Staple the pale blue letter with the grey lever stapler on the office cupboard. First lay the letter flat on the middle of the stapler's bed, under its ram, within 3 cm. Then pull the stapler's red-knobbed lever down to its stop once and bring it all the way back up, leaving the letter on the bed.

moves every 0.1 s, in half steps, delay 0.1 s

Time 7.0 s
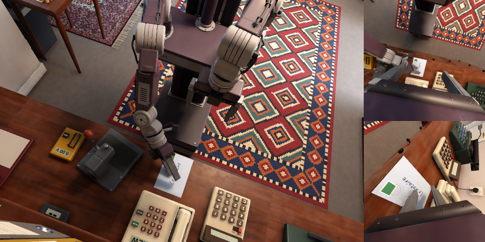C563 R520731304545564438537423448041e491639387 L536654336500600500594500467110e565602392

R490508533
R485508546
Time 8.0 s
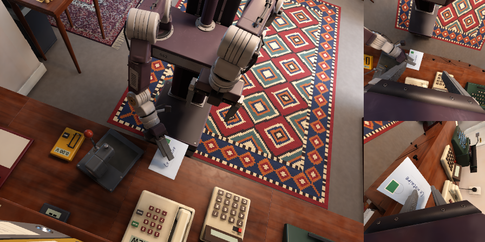C563 R513728325550559437536419453041e483630392 L536654336500600500594500467110e565602391

R472490573479480476503
R466500582476480472500
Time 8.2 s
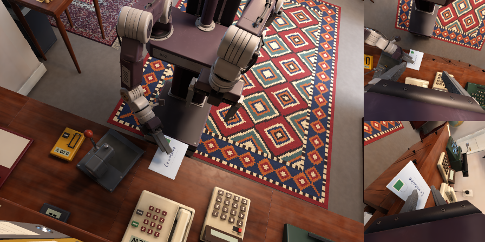C563 R510727332559550437532414461041e475633392 L536654336500600500594500467110e565602391

R466504582476478472500
R470510571478478474500
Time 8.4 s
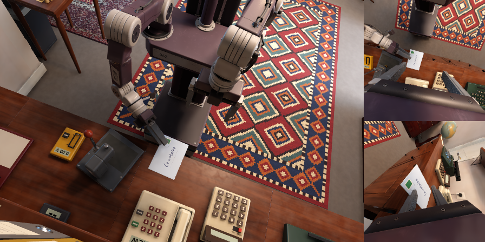C563 R506727341567539437526408471044e465639393 L536654337500600500594500467110e565602391

R477516558478478474500
R484524542478478472500
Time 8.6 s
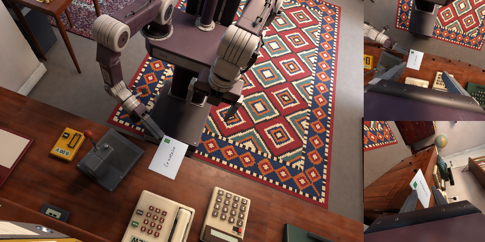C563 R503728347575528440519404480044e457648395 L536654337500600500594500467110e565602391

R491532526476478474500
R502538512477480476500
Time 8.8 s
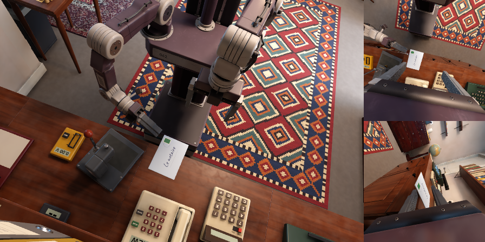C563 R502732349582515444511401489044e452660396 L536654337500600500594500467110e565602391

R515538501481482477500
R531526490487488484500
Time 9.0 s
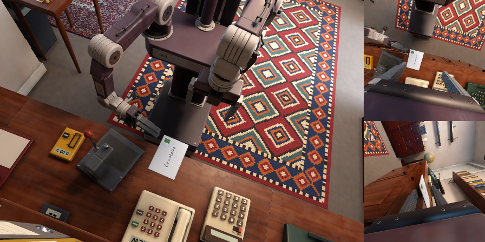C563 R503735350586504450503400497044e453672396 L536654337500600500594500467110e565602391

R541514481
R541506479
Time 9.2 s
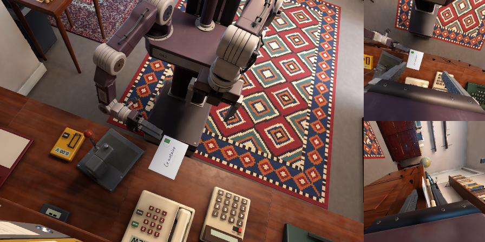C563 R507737348588500452500400500044e456677395 L536654336500600500594500467110e565602392

R529504484500502500500
R515504493
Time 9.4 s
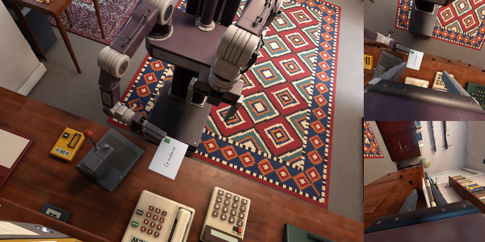C563 R511737346587500452500400500044e459677393 L536654337500600500594500467110e565602392

hold
R500502500
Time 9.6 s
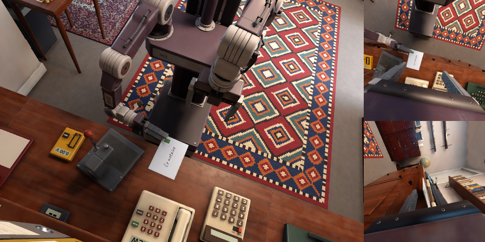C563 R511737346587500451500400500044e459677393 L536654337500600500594500467110e565602391

hold
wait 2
R500490502
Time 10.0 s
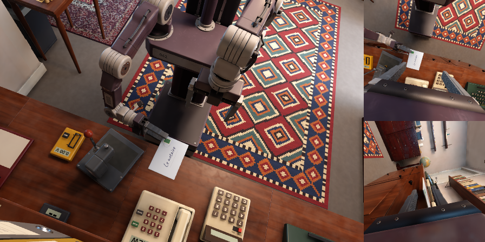C563 R511737346587500451500400500044e459677393 L536654337500600500594500467110e565602391

R500478502
R500472500
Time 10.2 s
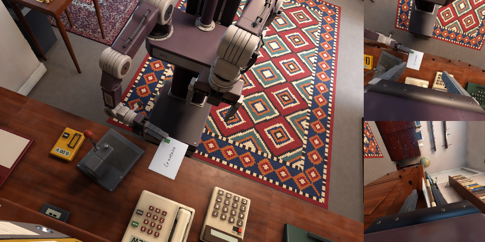C563 R511736346587500451500400500044e459674393 L536654336500600500594500467110e565602391

R504474501500500500497
R517484505
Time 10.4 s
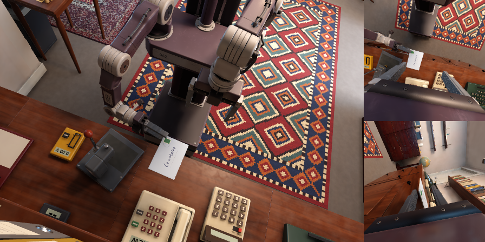C563 R511733345587500451500400500044e459671392 L536654337500600500594500467110e565602391

R534496507
R552506506500498500494
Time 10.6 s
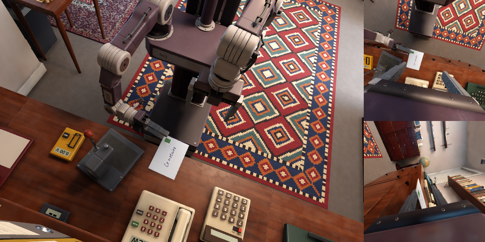C563 R513731346587500451500400500041e461670391 L536654337500600500594500467110e565602391

R564508505500498500488
R572510502
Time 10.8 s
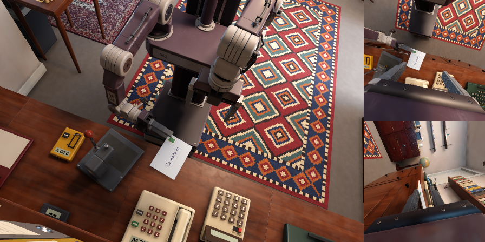C563 R519732346587500451500400499029e465670389 L536654337500600500594500467110e565602391

R573510495498500500494
R571510488
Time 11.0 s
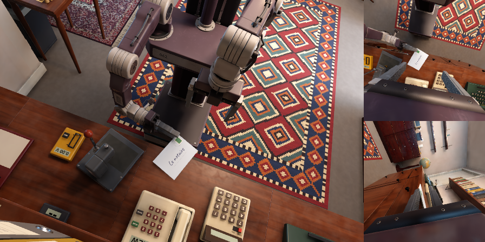C563 R527733346587500452500400499023e472671387 L536654337500600500594500467110e565602391

R568508482500502500494
R565508477
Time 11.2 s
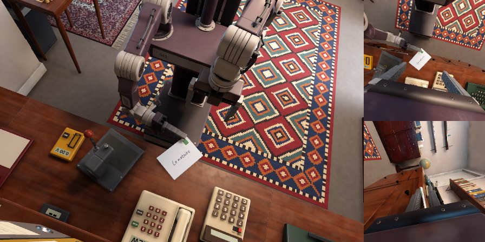C563 R534733345587500452500400500017e478672385 L536654337500600500594500467110e565602391

R560508474500500500497
R548506474
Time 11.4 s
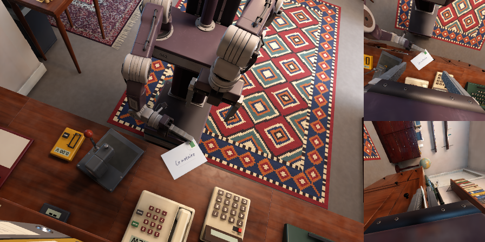C563 R541734342587500451500400500014e484673384 L536654336500600500594500467110e565602391

R533506481
R516504489
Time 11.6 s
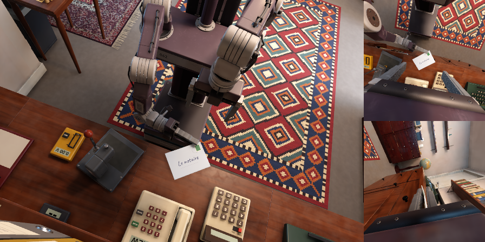C563 R546735340588500452500400500014e488674384 L536654336500600500594500467110e565602391

R505502497
hold
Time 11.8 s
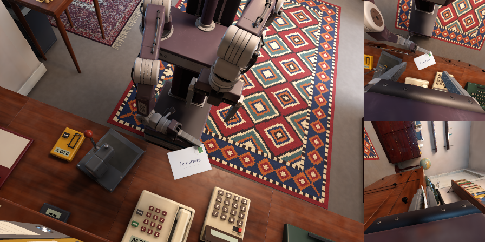C563 R547735339588500452500400500014e488674384 L536654336500600500594500467110e565602391

R500502500500502500486
R500502500
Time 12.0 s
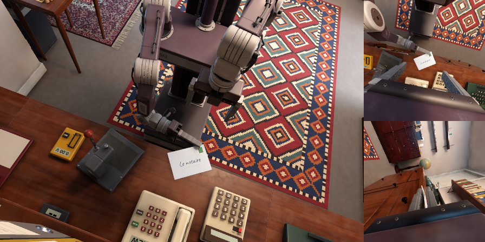C563 R547735339587500451500400500014e488674384 L536654336500600500594500467110e565602391

R500502502500500500500
hold
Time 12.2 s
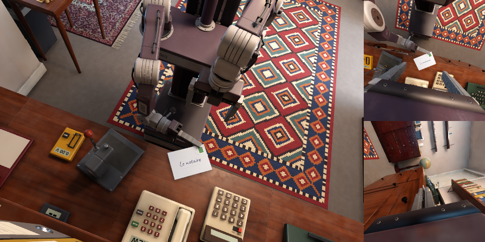C563 R547735338587500451500400500002e489674384 L536654336500600500594500467110e565602391

R498498500
R494482501502504500500
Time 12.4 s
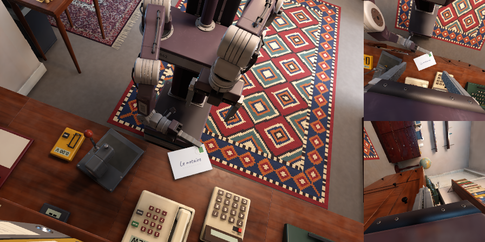C563 R547735339587500451500400500001e488673384 L536654336500600500594500467110e565602391

R490462502502508500500
R482438504504512499500
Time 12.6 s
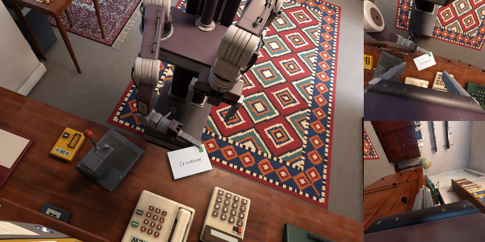C563 R546732339586501449500400499001e488669383 L536654336500600500594500467110e565602391

R475422505506516499500
R455422509510522498500
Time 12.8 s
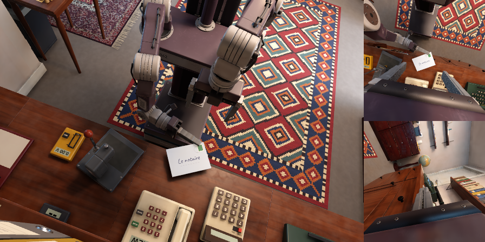C563 R544725339583502445500400497001e488659383 L536654336500600500594500467110e565602391

R437436513511530496500
R423460514513534495500
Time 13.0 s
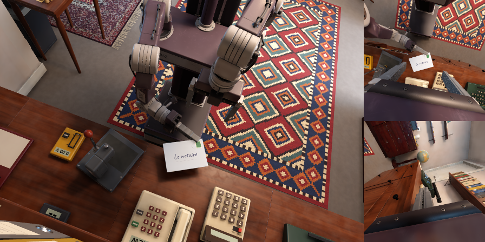C563 R539717340578504438499400493001e485651385 L536654336500600500594500467110e565602391

R417480515513536495500
R413492516514538497500
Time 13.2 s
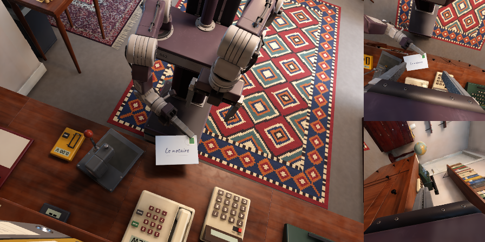C563 R531714341570507428497401488001e482646386 L536654337500600500594500467110e565602391

R412496518514538497500
R410500520514538497500
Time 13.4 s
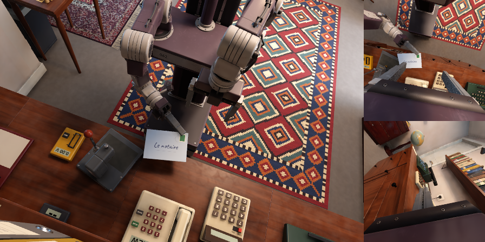C563 R522713343559510420494402483001e478644387 L536654336500600500594500467110e565602391

R410500520514538497500
R410500518516538497500
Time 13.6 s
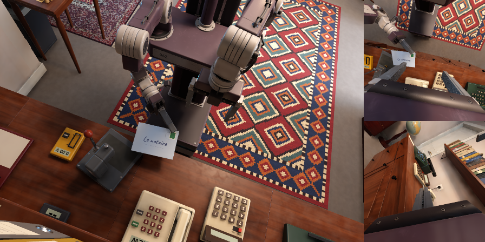C563 R512713345548514414491403479001e474643389 L536654336500600500594500467110e565602391

R411502516514538499500
R420516500512534500500
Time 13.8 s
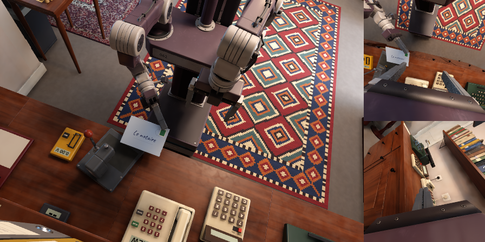C563 R503712347537519409487404475001e471640391 L536654337500600500594500467110e565602391

R431528483510528498500
R452530475508518498500
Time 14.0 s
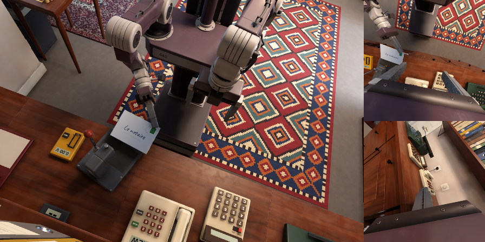C563 R495714346527522406483405473001e470640391 L536654337500600500594500467110e565602391

R473524479504510499500
R489516488
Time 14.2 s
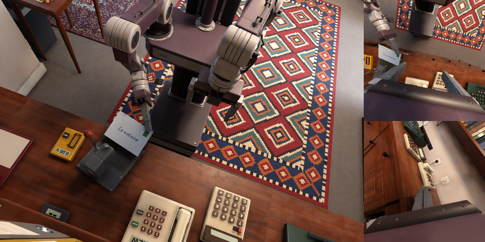C563 R490717344522524406481406471001e469641391 L536654336500600500594500467110e565602391

hold
hold
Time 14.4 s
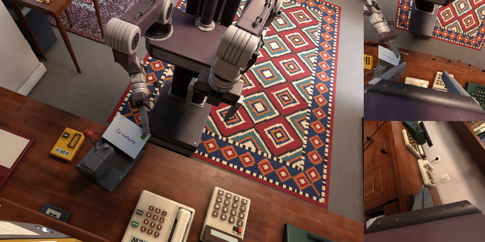C563 R490718342521525405481406471001e469642391 L536654336500600500594500467110e565602391

hold
R492506489
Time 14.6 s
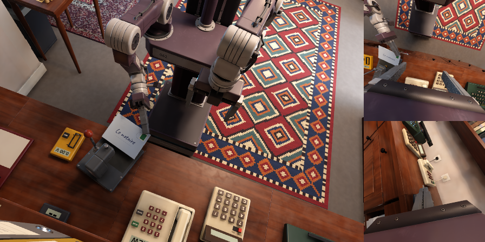C563 R490718342521525405481406471001e470642391 L536654337500600500594500467110e565602391

R481512475500502502500
R472518461
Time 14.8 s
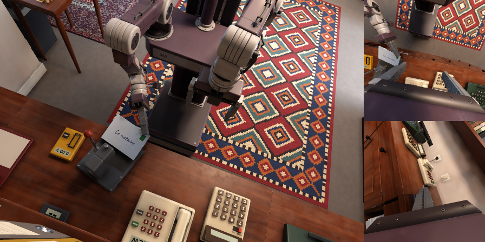C563 R488719340520525405481406472001e469642391 L536654337500600500594500467110e565602391

R466522454
R467522456
